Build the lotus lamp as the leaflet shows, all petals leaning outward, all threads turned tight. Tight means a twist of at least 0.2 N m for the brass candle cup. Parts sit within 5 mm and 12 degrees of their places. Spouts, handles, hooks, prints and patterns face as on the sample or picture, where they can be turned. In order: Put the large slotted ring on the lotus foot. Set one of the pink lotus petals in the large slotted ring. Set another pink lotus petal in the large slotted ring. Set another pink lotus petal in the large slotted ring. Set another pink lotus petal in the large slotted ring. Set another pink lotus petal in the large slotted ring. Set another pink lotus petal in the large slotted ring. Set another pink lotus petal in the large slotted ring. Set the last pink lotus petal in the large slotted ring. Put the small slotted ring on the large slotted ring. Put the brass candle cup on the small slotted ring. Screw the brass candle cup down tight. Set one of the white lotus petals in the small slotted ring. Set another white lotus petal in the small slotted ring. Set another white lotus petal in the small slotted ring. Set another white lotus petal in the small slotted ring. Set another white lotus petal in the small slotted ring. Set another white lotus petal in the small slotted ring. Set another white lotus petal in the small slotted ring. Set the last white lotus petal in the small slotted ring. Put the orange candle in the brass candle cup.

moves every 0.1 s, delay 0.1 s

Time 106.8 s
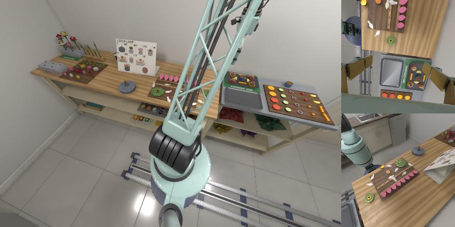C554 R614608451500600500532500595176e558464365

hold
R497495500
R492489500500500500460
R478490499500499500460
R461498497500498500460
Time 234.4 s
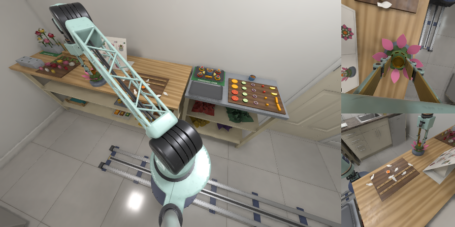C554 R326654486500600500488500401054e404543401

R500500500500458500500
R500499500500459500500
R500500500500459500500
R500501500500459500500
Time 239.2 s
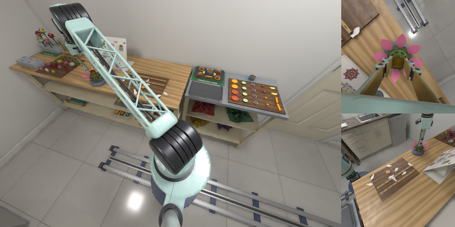C554 R326654485500600500411500454043e404543401

R500500500500542500500
R500500500500542500500
R500500500500541500500
R500500500500541500500
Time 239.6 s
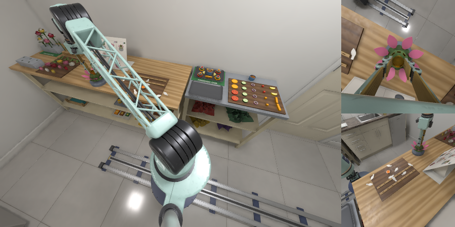C554 R326654486500600500401500513043e404544401

R500500500500541500500
R500500500500541500500
R500500500500542500500
R500500500500542500500
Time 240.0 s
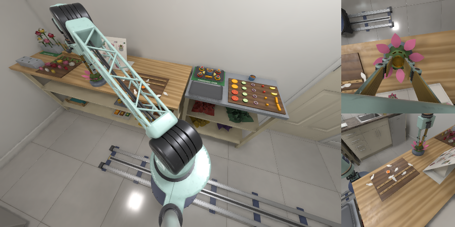C554 R326654486500600500426500567043e404543401

R500500500500541500500
R500500500500541500500
R500500500500541500500
R500500500500541500500
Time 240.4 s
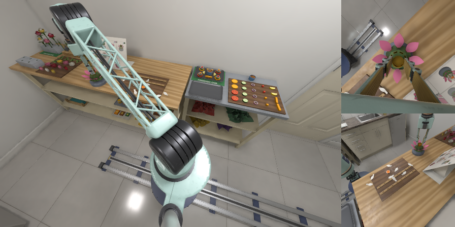C554 R326654485500600500478500598043e404543401

R500500500500542500500
R500500500500542500500
R500500500500541500500
R500500500500541500500
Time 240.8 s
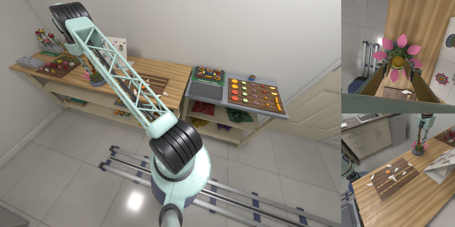C554 R326654485500600500538500592043e404543401

R500500500500542500500
R500500500500541500500
R500500500500541500500
R500500500500541500500
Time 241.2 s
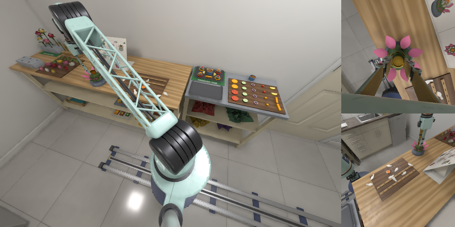C554 R326654485500600500584500554043e404542401

R500500501500542500500
R500500501500542500500
R500499501500541500500
R500499500500541500500
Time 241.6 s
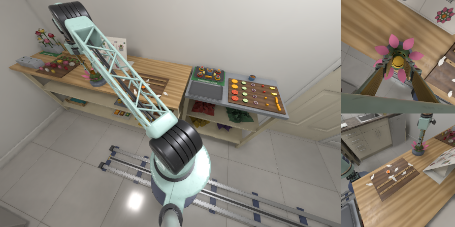C554 R326654485500600500599500488043e404542400

R500499500500542500500
R500499501500541500500
R500499501500541500500
R500499501500542500500
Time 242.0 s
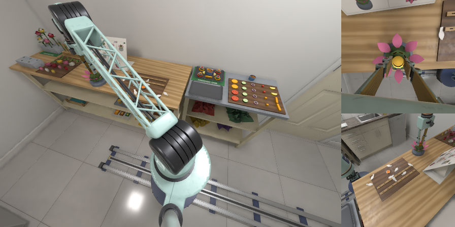C554 R326654485500600500574500433043e404542400

R500499500500542500500
R500499500500541500500
R500499500500541500500
R501499501500542500500
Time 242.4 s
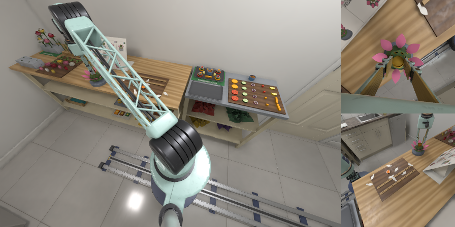C554 R326654485500600500523500403043e404543400

R501499501500542500500
R501499500500541500500
R500499500500541500500
R500499500500537500511
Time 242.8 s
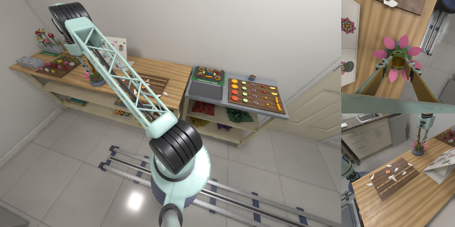C554 R326654485500600500470500405043e404543401

R501500500500522500500
R501500500500503500500
R501500500500481500500
R500500500500465500500
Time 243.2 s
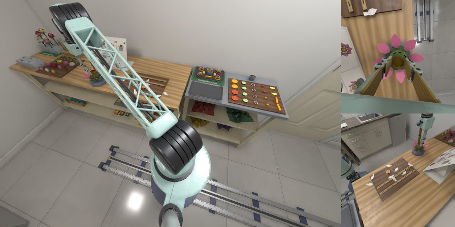C554 R326654485500600500449500414055e404543401

R499500500500458500500
R499500500500458500500
R500500500500459500500
R500500500500459500500
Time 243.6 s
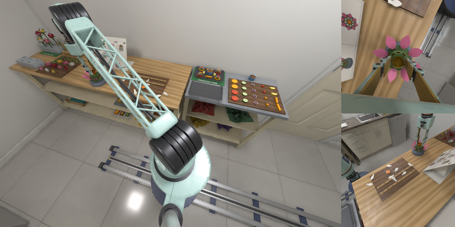C554 R326654486500600500507500400055e404543400

R500500500500458500500
R500501500500459500500
R500500500500458500500
R500500500500459500500
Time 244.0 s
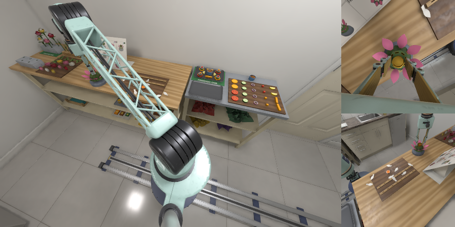C554 R326654486500600500563500422055e404542401

R500500500500459500500
R500500500500459500500
R500500500500458500500
R500500500500458500500
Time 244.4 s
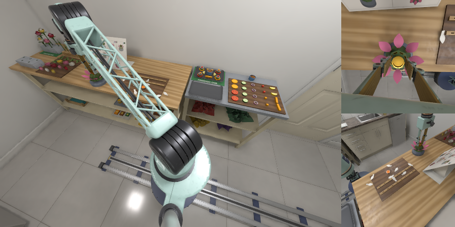C554 R326654486500600500598500480055e404542401

R500501500500459499500
R500500500500459499500
R500500500500459500500
R500499500500459500500
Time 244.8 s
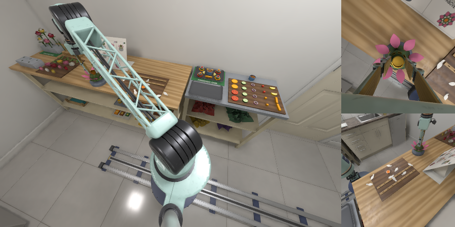C554 R326654486500600500594500533055e404543401

R500500500500459500500
R500501500500459500500
R500500500500458500500
R500499500500458500500
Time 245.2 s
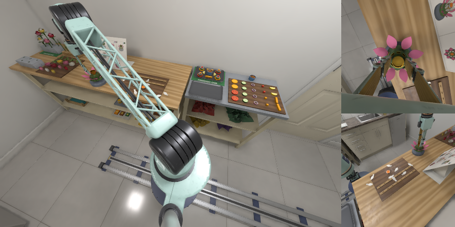C554 R326654486500600500559500581055e404543401

R500500500500459500500
R500500500500459500500
R500500500500459500500
R500500500500458500500
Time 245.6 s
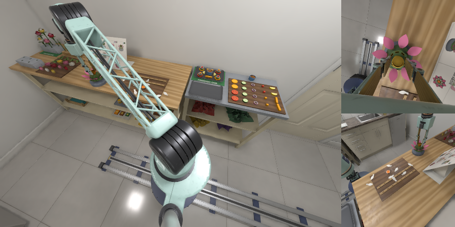C554 R326654486500600500502500600055e404543401

R500500500500458500500
R500500500500459500500
R500500500500459500500
R500500500500459500500
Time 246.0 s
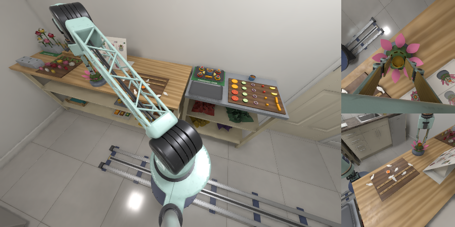C554 R326654486500600500444500583055e404543401

R500500500500459500500
R500500500500459500500
R500500500500458500500
R500500499500459500500
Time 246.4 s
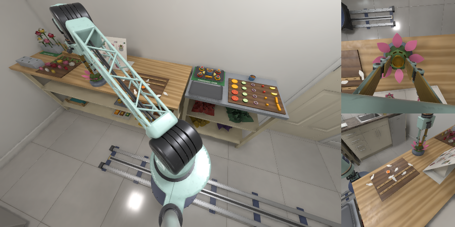C554 R326654486500600500404500528055e404543401

R500500499500459500500
R500500500500459500500
R500500501500459500500
R500500500500466500460
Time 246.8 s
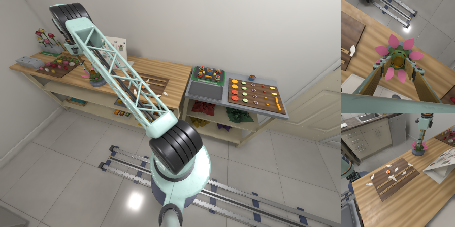C554 R326654485500600500403500476055e404543401

R500500500500481500460
R500500500500494500460
R500500500500500500460
R500500500500501500490
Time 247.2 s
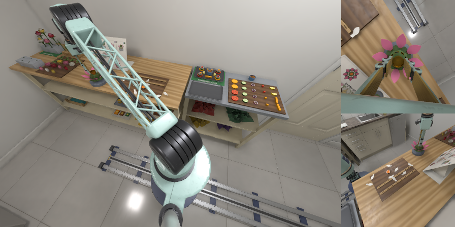C554 R326654486500600500412500452044e404543401

R500500500500500500490
R500500500500500500490
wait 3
R500500500500517500500
R500500500500534500500
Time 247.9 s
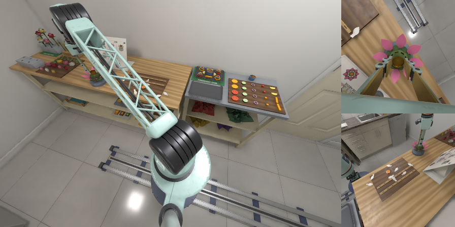C554 R326654485500600500411500455044e404543401

R500500500500541500500
R500500500500541500500
R500500500500542500500
R500500500500542500500
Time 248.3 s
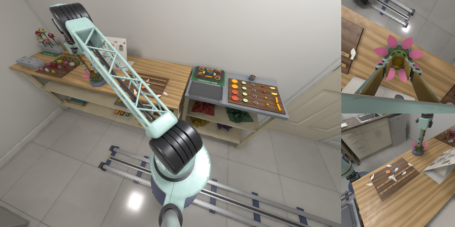C554 R326654485500600500401500513044e404543401

R500500500500541500500
R500500500500541500500
R500500500500541500500
R500500500500541500500
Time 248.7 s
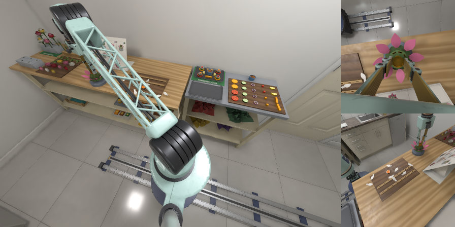C554 R326654485500600500426500568044e404543401

R500500500500542500500
R500500500500542500500
R500500500500541500500
R500500500500541500500
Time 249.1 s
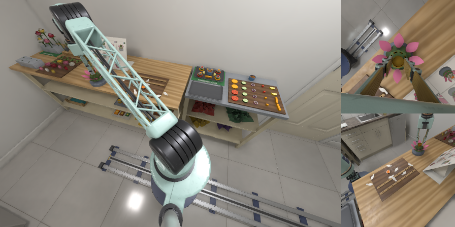C554 R326654485500600500479500598044e404543401

R500500500500542500500
R500500500500542500500
R500500500500541500500
R500500500500541500500
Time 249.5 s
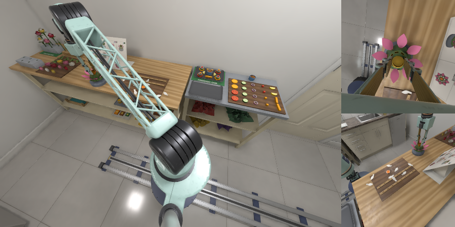C554 R326654485500600500539500592044e404543401

R500500500500541500500
R500500500500541500500
R500500500500541500500
R500500500500542500500
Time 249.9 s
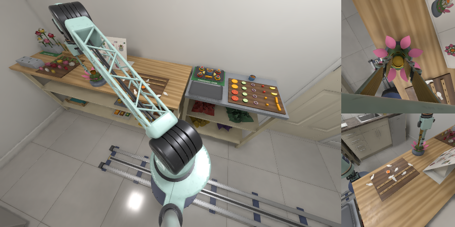C554 R326654485500600500584500554044e404542401

R500500500500542500500
R500499500500542500500
R500499500500541500500
R500499500500541500500
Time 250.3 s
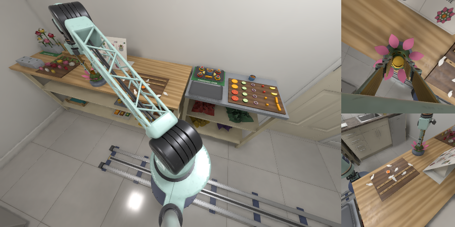C554 R326654485500600500599500488044e404542400

R500499500500542500500
R500499500500542500500
R500499500500541500500
R500499500500541500500
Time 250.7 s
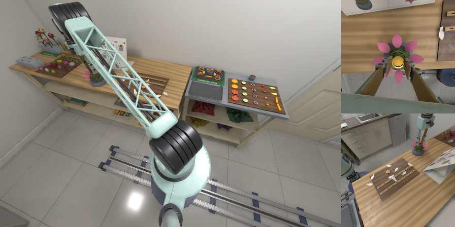C554 R326654485500600500579500438044e404543400

R500499500500541500500
R500499500500542500500
R500499500500541500500
R500499500500542500500
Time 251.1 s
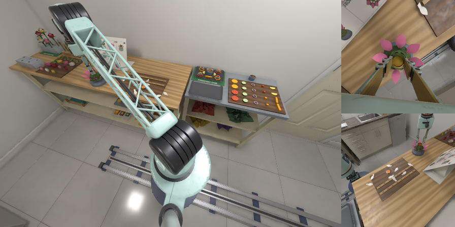C554 R326654485500600500529500404044e404543401

R500499500500541500500
R500499500500541500500
R500499500500542500500
R500499500500537500510
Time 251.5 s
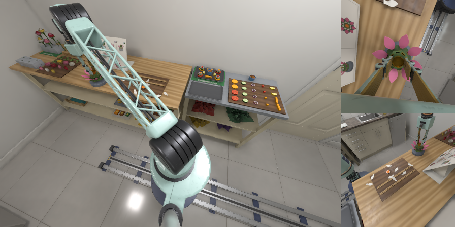C554 R326654485500600500462500407044e404543401

R500500500500522500500
R500500500500503500500
R501501500500481500500
R501501500500465500500
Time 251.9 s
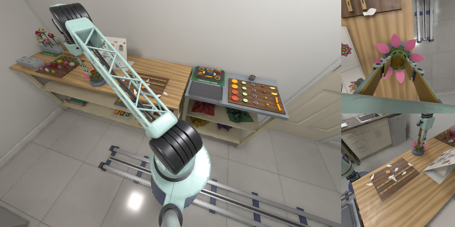C554 R326654485500600500449500414054e404543401

R500500500500458500500
R499500500500458500500
R500500500500458500500
R500500500500458500500
